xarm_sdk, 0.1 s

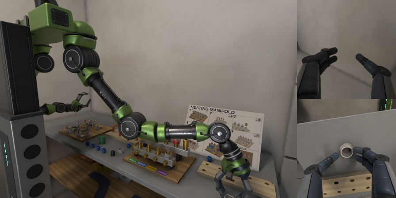R 244 -852 41, 0 5 -100, 5 100 5, 37, tips 0 -27 145, 12 26 146, -12 27 146. L 394 219 285, 88 0 47, 47 0 -88, 44, tips 0 31 145, 12 -30 147, -12 -30 147. Base. Camera -349 -887 481, 81 56 -17, 57 -82 0
right.set_servo_cartesian([243.7, -851.7, 41.0, 176.9, 0.0, 176.9])
right.set_gripper_position(247)
right.move_thumb(0.0, -27.1, 145.5)
right.move_index(11.5, 26.5, 146.3)
right.move_middle(-11.5, 26.9, 146.1)
left.set_servo_cartesian([393.7, 219.4, 284.9, -62.2, 0.1, -90.0])
left.set_gripper_position(299)
left.move_thumb(0.0, 31.5, 145.4)
left.move_index(11.5, -30.0, 146.7)
left.move_middle(-11.5, -30.0, 146.7)
base.move(0.0, 0.0, 0.0)

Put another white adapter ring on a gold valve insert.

right.set_servo_cartesian([243.9, -851.3, 24.2, 177.0, 0.0, 176.9])
right.set_gripper_position(197)
right.move_thumb(0.0, -22.1, 145.5)
right.move_index(11.5, 22.5, 146.3)
right.move_middle(-11.5, 23.0, 146.1)
left.set_servo_cartesian([393.7, 219.3, 285.0, -62.2, 0.0, -90.0])
left.set_gripper_position(300)
left.move_thumb(0.0, 31.7, 145.4)
left.move_index(11.5, -30.3, 146.8)
left.move_middle(-11.5, -30.3, 146.8)
